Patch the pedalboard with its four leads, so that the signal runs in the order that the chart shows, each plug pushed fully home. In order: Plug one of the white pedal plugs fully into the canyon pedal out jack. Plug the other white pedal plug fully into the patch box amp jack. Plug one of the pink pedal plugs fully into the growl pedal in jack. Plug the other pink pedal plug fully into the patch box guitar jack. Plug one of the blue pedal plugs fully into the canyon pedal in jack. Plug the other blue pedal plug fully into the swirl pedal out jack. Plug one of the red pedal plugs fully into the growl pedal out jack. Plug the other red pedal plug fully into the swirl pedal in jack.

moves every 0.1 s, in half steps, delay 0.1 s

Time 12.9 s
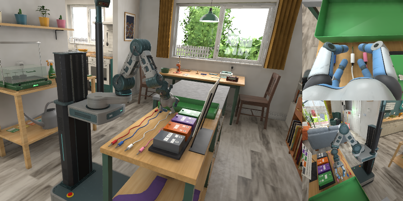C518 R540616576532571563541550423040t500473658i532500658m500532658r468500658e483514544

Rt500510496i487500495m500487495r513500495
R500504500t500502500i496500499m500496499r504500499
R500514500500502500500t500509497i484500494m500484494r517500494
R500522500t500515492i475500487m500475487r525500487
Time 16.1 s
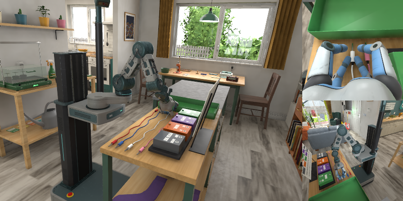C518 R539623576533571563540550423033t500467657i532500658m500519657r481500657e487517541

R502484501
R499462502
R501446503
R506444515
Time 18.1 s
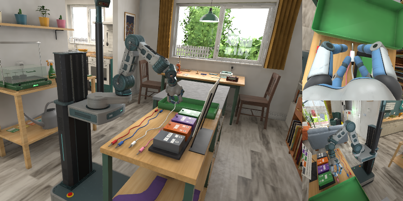C518 R548599569527586543560520422033t500467657i532500658m500519657r481500657e474508557

R507486465470480493500
R507486467470482493500
R507488467467482493500
R506488469467480493500
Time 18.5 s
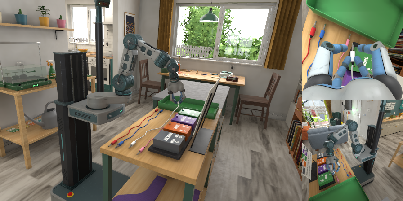C518 R550597561527593526571499430033t500467657i532500658m500519657r481500657e470507561

R504490472468480492500
R506490472468480492500e484498530
R505492471469482494500
R505492473469482494500
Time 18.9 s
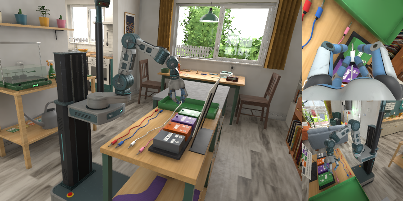C518 R551595554529595508581480444033t500467657i532500658m500519657r481500657e467506566

R504494472468480492500
R503496474468480492500
R504496475468482492500
R505496473467482493500
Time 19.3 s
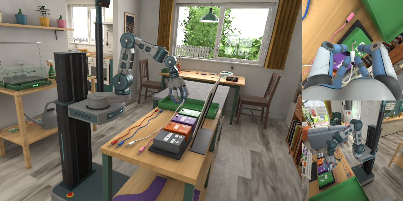C518 R552594547535593491586465463033t500467657i532500658m500519657r481500657e464506569

R504498472467480493500
R505500471468480492500
R506502469468480492500
R507502470468480492500
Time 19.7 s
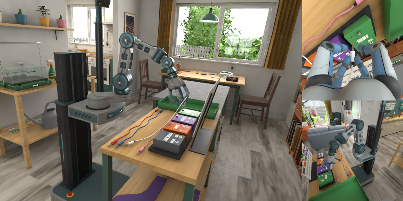C518 R553593540542587475588454486033t500467657i532500658m500519657r481500657e462506572

R508504468468482492500
R510506465470482493500
R516508463469480494500
R522510460468480492500
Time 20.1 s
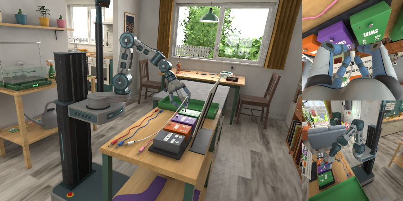C518 R556594533551578463585449511033t500467657i532500658m500519657r481500657e464506572

R527512458473484492500
R537514457484490496500
R539512462494496499500
R523506478
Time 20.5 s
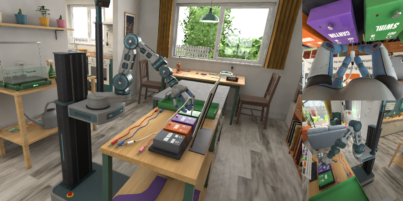C518 R564597523557571458582449525033t500467657i532500658m500519657r481500657e472507568

hold
hold
hold
hold
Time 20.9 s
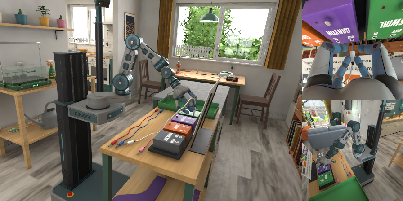C518 R564597523557570458582449525033t500467657i532500658m500519657r481500657e473508567

R498506499
R498512499497498501500
R499514497
R500512500
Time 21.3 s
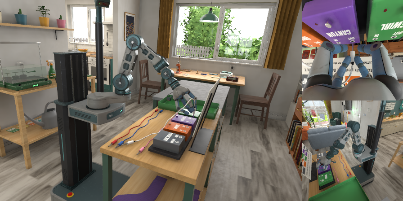C518 R564599523557570457582449526033t500467657i532500658m500519657r481500657e474508567

R500512500
R500512500
R500508500
hold
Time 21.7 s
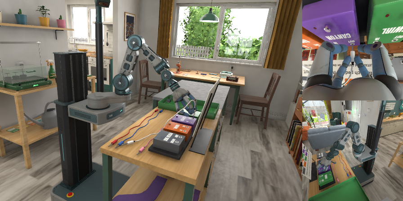C518 R564601523557570457582449526033t500467657i532500658m500519657r481500657e475508567

hold
R500508500
R500514500
R500516500
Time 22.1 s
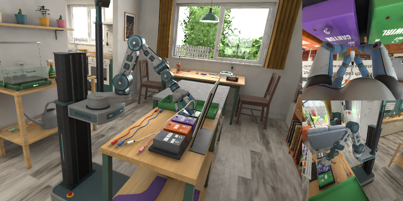C518 R564602523557570457582449526033t500467657i532500658m500519657r481500657e477509566

R497516501
R497514501
hold
hold
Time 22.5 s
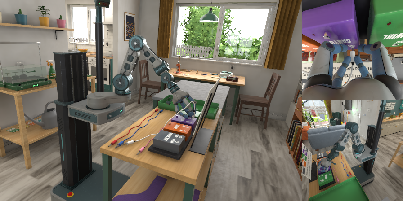C518 R564604523557570457582449526033t500467657i532500658m500519657r481500657e478509566

hold
Rt500502500i498500500m500507499r493500499
hold
R501502498t500502500m500507499r493500499
